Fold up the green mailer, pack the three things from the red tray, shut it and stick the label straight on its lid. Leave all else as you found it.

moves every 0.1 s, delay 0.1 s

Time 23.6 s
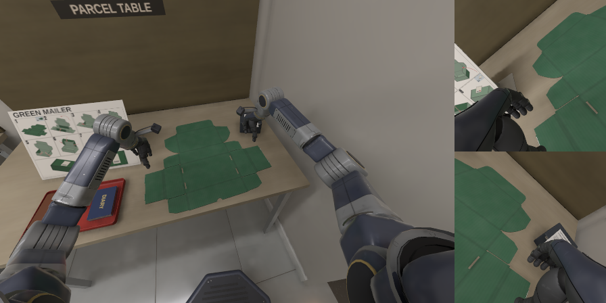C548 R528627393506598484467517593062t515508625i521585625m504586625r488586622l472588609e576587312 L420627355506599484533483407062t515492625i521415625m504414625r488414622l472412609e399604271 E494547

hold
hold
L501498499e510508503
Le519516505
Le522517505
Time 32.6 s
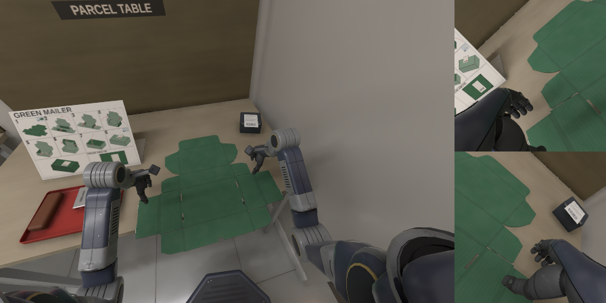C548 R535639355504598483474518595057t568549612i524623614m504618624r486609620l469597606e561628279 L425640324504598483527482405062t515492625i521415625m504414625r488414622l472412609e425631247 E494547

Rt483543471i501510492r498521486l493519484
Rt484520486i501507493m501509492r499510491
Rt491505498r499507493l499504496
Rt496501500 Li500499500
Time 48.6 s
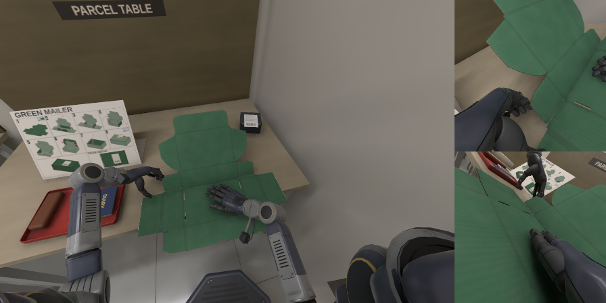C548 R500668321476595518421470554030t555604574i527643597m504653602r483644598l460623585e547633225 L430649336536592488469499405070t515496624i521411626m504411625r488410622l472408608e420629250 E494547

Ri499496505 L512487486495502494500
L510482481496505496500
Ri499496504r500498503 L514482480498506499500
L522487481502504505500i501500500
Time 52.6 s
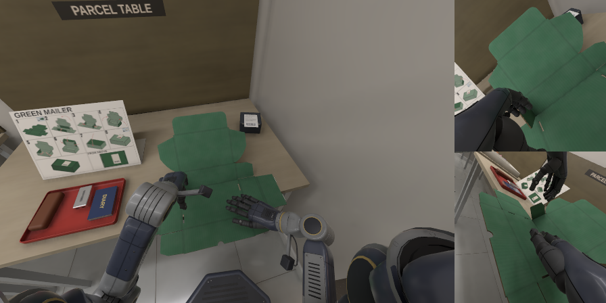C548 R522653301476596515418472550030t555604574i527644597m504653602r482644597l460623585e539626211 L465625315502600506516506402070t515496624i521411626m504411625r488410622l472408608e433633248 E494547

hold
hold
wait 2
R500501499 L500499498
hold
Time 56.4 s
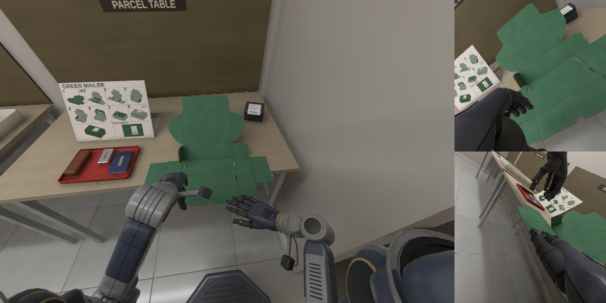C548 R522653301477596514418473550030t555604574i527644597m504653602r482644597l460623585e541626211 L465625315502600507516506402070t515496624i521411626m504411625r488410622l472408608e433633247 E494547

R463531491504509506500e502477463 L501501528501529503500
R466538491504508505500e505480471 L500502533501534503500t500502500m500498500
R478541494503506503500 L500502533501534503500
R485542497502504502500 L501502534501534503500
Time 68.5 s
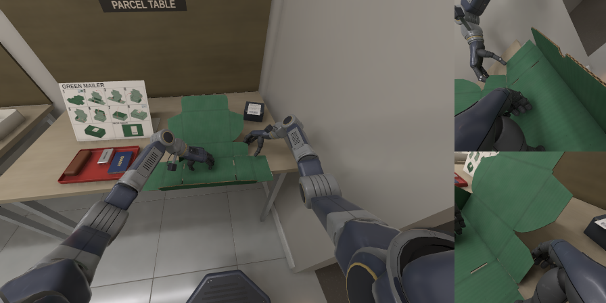C548 R529648389462589473444501583070t515504625i521589625m504590625r487590622l473592608e566605306 L470653364499599511401501484065t514491624i520412625m504409625r488408622l473409608e420609285 E494547

R495481478496494502500
R490482476499493499500
R484488477506495494500e504519482
R478494477513498489500i501499501
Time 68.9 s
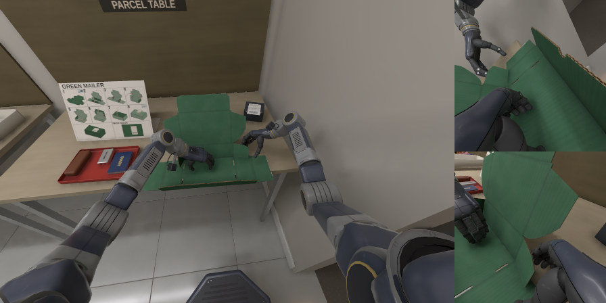C548 R525641379467590471438502578070t515504625i520590625m504590625r487590622l473592608e568611300 L470653364499599511401501484065t514491624i520412625m504409625r488408622l473409608e420609285 E494547

R472500477516503486500
R468504479516509486500
R464507482513514488500
R462508487510518490500
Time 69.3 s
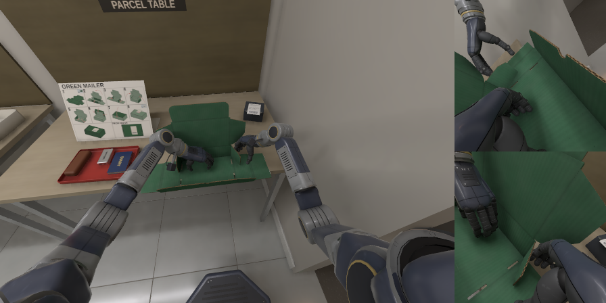C548 R514643372484599495450496586070t515504625i520589626m504589625r487590622l473592608e564623286 L469653364499599511401501484069t515496624i519416625m504409625r488408622l473409608e420609285 E494547

R466511493507521492500
R470513499504522493500
R474513505502521494500
R477512509502519494500i501501499
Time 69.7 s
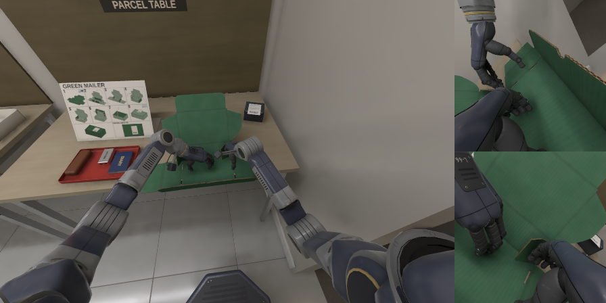C548 R502648371495600506480493598069t515504625i521588626m504590625r487590622l473592608e556625285 L469653364499599511401501484069t515495624i519415625m504409625r488408622l473409608e420609286 E494547

R485508507502512496500
R494503503
R500500501500501500500i500502500
Ri500502500
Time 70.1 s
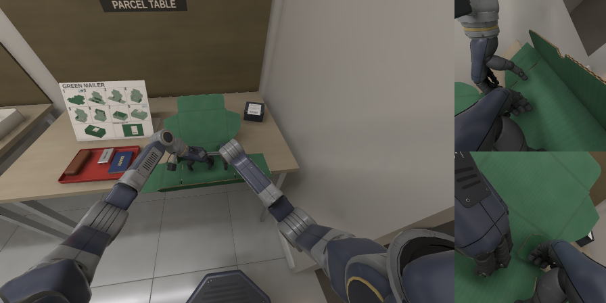C548 R498650373499600508491492599069t515504625i522588625m504590625r487590622l473592608e552624287 L470653364499599511401501484069t515496624i519415625m504409625r488408622l473409608e421609285 E494547

Ri500502500
R506491496500497501500i500502500
R514478490500494502500
R518466484499492503500
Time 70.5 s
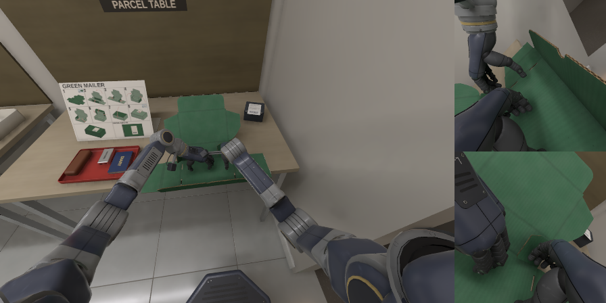C548 R501645371498600508487492599070t515504625i522590625m504590625r487590622l473592608e554625286 L470653364499599511401501484069t515496624i519415625m504409625r488408622l473409608e421609285 E494547

R518459480499490503500
R518462474499486502500i499499500
R518469467499481502500
R521483458498477502500
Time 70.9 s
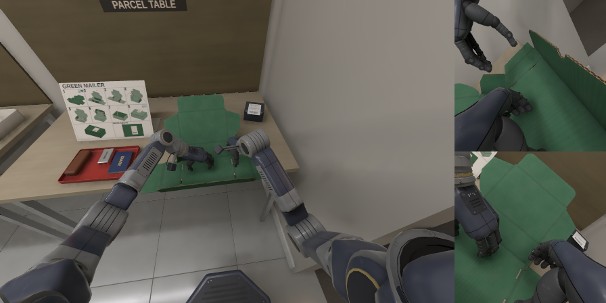C548 R509629359492600506467492594070t515504625i521590625m504590625r487590622l473592608e559626282 L469653364499599511401501484069t515496624i519415625m504409625r488408622l473409608e420609285 E494547

R525498451498474503500
R527507447498472503500
R527509446498471503500
R525511449498471503500
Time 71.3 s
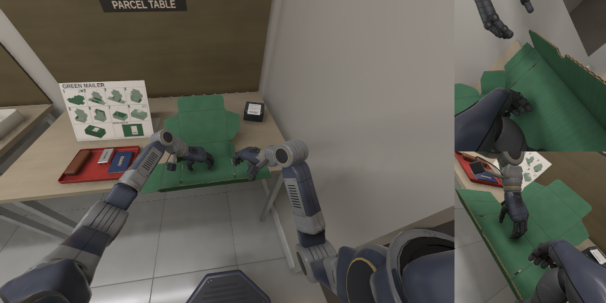C548 R520630336487599500432491573070t515504625i521589625m504590625r487590622l473592608e562633265 L469653364499599511401501484069t515496624i519415625m504409625r488408622l473409608e420609286 E494547

R523514453498473503500
R518522461498479502500 L500512497
R513530472498485502500
R508538484499490501500
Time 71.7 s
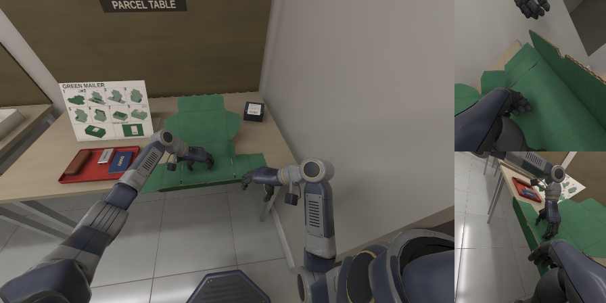C548 R528639319484599494413489548070t515504625i521589625m504590625r487590622l473592608e557636252 L469653364499599511401501484069t515496624i519415625m504409625r488408622l473409608e420609286 E494547

R504544494
R504538502
R507526509
R511511516
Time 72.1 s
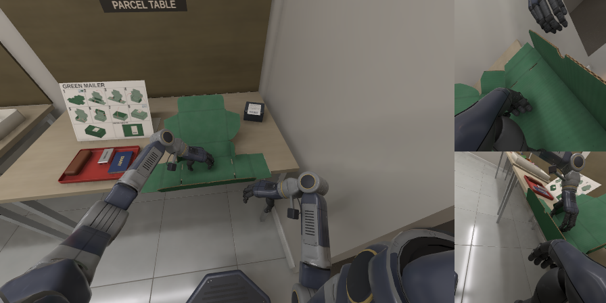C548 R530655320484598493411489545070t515504625i521589625m504590625r487590622l473592608e553636246 L469653364499599511401501484069t515496624i519415625m504409625r488408622l473409608e421609286 E494547

R514498521
R514493524
R512492524e521495525
R508491525
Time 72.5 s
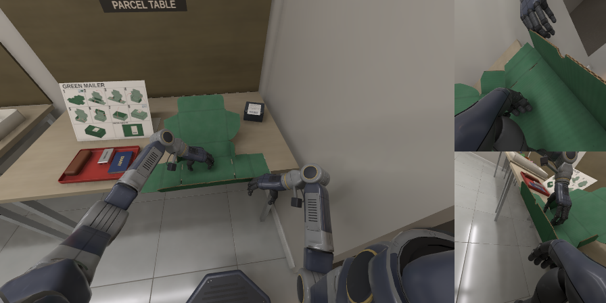C548 R536653330484598493411489544070t515504625i521589625m504590625r487590622l473592608e561635256 L469653364499599511401501484069t515496624i519415625m504409625r488408622l473409608e420609286 E494547

R503490526500500500500
R495490526
R491491525r500501500
R486492522
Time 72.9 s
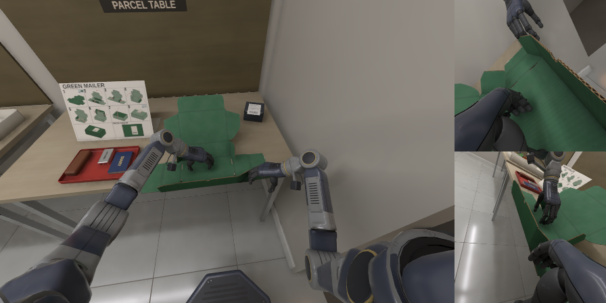C548 R535649341484598492411489544070t515504625i521589625m504589625r488589622l473592608e567632267 L469654364499599511401501484069t515496624i519415625m504409625r488408622l473409608e420609286 E494547

R482492520
R478495516
R474498512
R473501507
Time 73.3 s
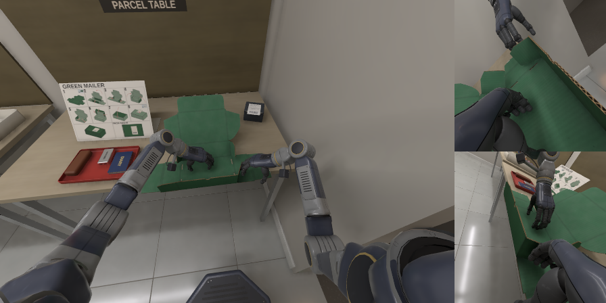C548 R525646348484598492411489544070t515504625i521589625m504589625r488590622l473592608e567629274 L469653364499599511401501484069t515496624i519415625m504409625r488408622l473409608e420609286 E494547

R473505503
R474507497
R477508492i501502500
R481507489
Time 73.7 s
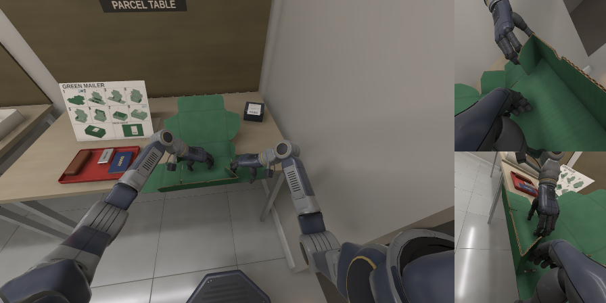C548 R514649347484598493411489544069t515504625i520588625m504589625r488590622l473592608e565630274 L469653364499599511401501484069t515496624i519415625m504409625r488408622l473409608e420609285 E494547

R484505487i501502500
R490503491i501502500
R496502496
hold
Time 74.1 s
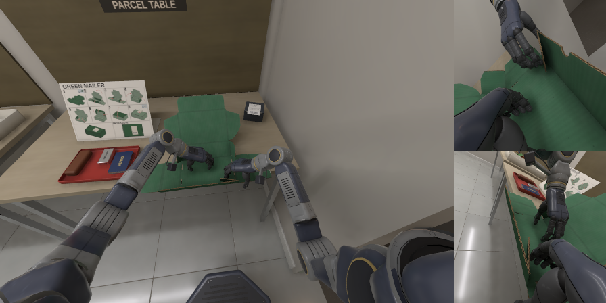C548 R510650344484598493411489545070t515504625i521590625m504589625r488590622l473592608e563631271 L469653364499599511401501484069t515496624i519415625m504409625r488408622l473409608e420609286 E494547

R500500500
hold
R502491507500498500500
R505478516500496500500
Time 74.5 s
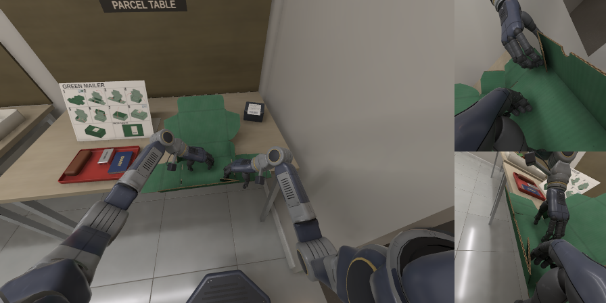C548 R510649345484598493411489543071t515504625i521591625m504589625r488590622l473592608e563630273 L469653364499599511401501484069t515496624i519415625m504409625r488408622l473409608e420609286 E494547

R507465516i500499500
R507457509499500502500t500501500i500498500m500498500r500499500l500498501
R515468498496508507500t500504500i500495500m500495500r500495500l500495501
R526488488492517512500i500495500
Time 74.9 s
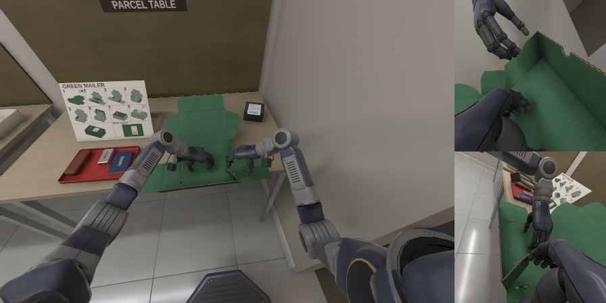C548 R514634348480597491412486546067t515506625i521588625m504587625r488588622l473589609e566626280 L470653364499599511401501484069t515496624i519415625m504409625r488408622l473409608e421609285 E494547

R535504482489524516500t500502500i500499500m500499500
R539511480487527519500t500514499i499493500m500497500
R540517481487527519500t500501500i500498500m500499500
R539523483487527519500t500498500
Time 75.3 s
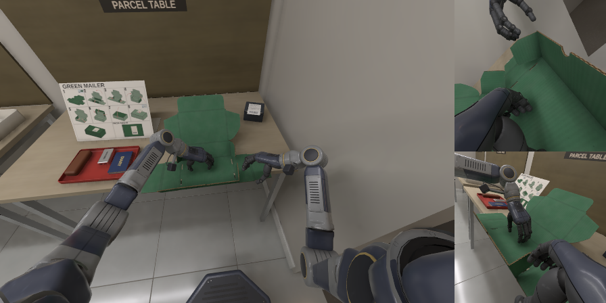C548 R530637340450586488443477579053t515515624i521582625m504584625r488585622l473586609e561634260 L469653364499599511401501484069t515496624i519415625m504409625r488408622l473409608e420609286 E494547

R537531485487527519500i500502500
R536539488487526518500t500498500
R534546491488525517500i500501500
R532549495489524516500
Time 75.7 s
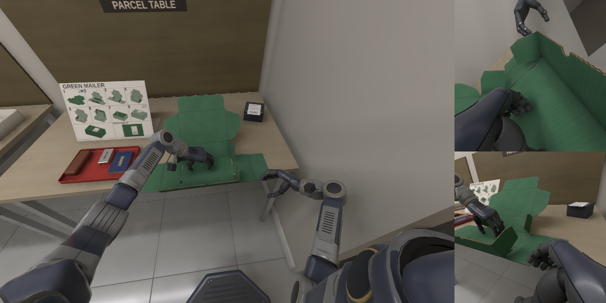C548 R545653335424566500485484598060t515509624i521584625m504584625r488585622l473587609e551636245 L469654364499599511401501484069t515496624i519415625m504409625r488408622l473409608e420609286 E494547

R521540505492517511500
R507525518496508505500
R499509525499503501500
R497498524
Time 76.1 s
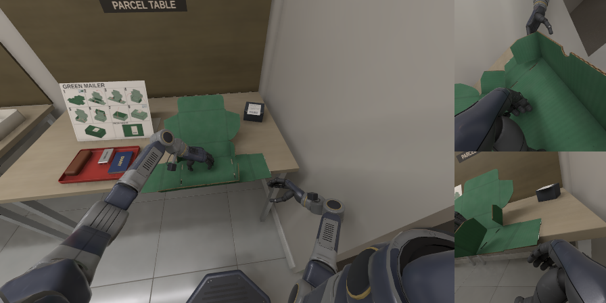C548 R550664342418557508503491600060t515509624i521584625m504584625r488585622l473587609e552636247 L469654364499599511401501484069t515496624i519415625m504409625r488408622l473409608e420609286 E494547

R497485516502500499500
R496473508503500499500
R494466503504499499500
R493463501504498498500
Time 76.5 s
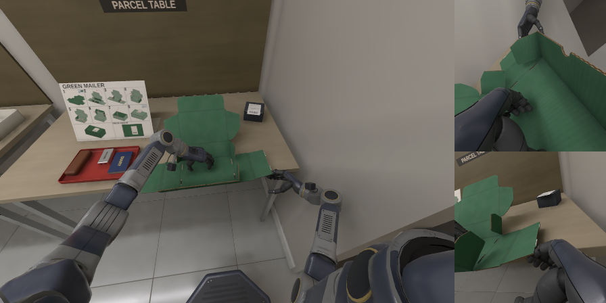C548 R548654347419557510503487599060t515509624i521584625m504584625r488585622l473587609e554636249 L469654364499599511401501484069t515496624i519415625m504409625r488408622l473409608e420609286 E494547

R489463501505497496500
R485464501505496495500
R481466502506493493500
R478468502508490491500
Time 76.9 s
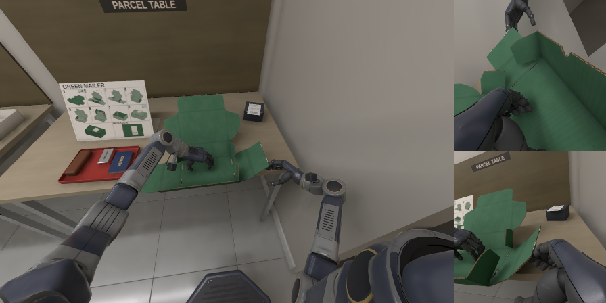C548 R542638347423563509495479598060t515509624i521584625m504584625r488585622l473587609e555636250 L469654364499599511401501484069t515496624i519415625m504409625r488408622l473409608e420609286 E494547

R473471502510487489500
R470474503511484487500e514498517
R467480504513482486500e515497519
R465486505516482486500i500502500
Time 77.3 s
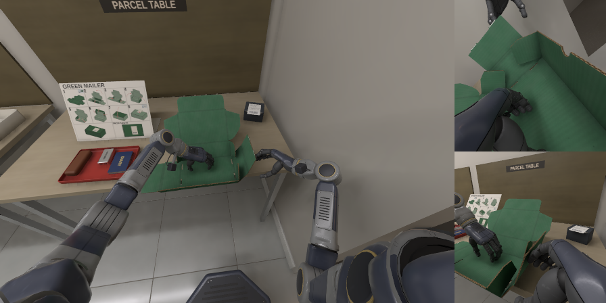C548 R530628348435576505467467589059t515509624i521583625m504584625r488585622l473587609e560635257 L469653364499599511401501484069t515496624i519415625m504409625r488408622l473409608e420609286 E494547

R464491506517481488500
R467495508517480490500
R479498507512486493500i501502500
R492499503505494497500
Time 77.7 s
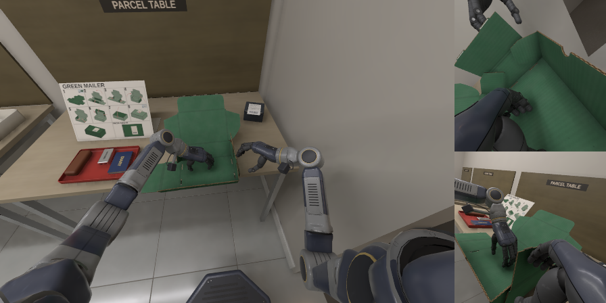C548 R517625351446584507440456567060t515509624i521584625m504584625r488585622l473587609e563633266 L469653364499599511401501484069t515496624i519415625m504409625r488408622l473409608e420609286 E494547

R499500500501499500500
hold
hold
hold
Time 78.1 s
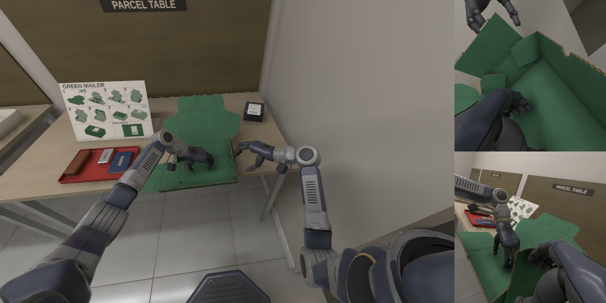C548 R517625351446584508440455566060t515509624i521585625m504584625r488585622l473587609e563633266 L469653364499599511401501484069t515496624i519415625m504409625r488408622l473409608e420609286 E494547

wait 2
Re493501501
R499500500
R494501505504492499500e496497510
R489504511511482497500e502492524
